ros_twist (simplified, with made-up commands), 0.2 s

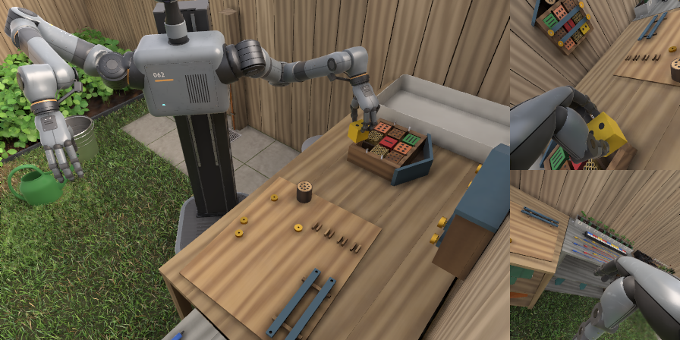R 451 -260 324, 0 1 -100, 94 34 1, 96, tips 17 -13 122, 29 106 123, 6 107 125, -18 107 121. L 173 595 177, 0 -2 -100, -92 -40 0, 40, tips 17 -17 124, 26 -74 125, 6 -74 125, -14 -43 56. Base. Camera 1196 232 946, -73 -1 -68, 3 100 -5

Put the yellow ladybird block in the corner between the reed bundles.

right_twist: {linear: {x: 0.000, y: 0.000, z: 0.000}, angular: {x: 0.00, y: 0.00, z: 0.00}}
right_gripper: {position: 0.096}
right_thumb: {thumb_x: 0.000, thumb_y: 0.000, thumb_z: 0.000}
right_index: {index_x: 0.000, index_y: 0.000, index_z: 0.000}
right_middle: {middle_x: 0.000, middle_y: 0.000, middle_z: 0.000}
right_ring: {ring_x: 0.000, ring_y: 0.000, ring_z: 0.000}
left_twist: {linear: {x: -0.031, y: 0.072, z: -0.030}, angular: {x: 0.03, y: 0.01, z: 0.70}}
left_gripper: {position: 0.026}
left_thumb: {thumb_x: 0.000, thumb_y: 0.000, thumb_z: 0.000}
left_index: {index_x: 0.000, index_y: 0.000, index_z: 0.000}
left_middle: {middle_x: 0.000, middle_y: 0.000, middle_z: 0.000}
left_ring: {ring_x: 0.000, ring_y: 0.000, ring_z: 0.000}
cmd_vel: {linear: {x: 0.000, y: 0.000}, angular: {z: 0.00}}
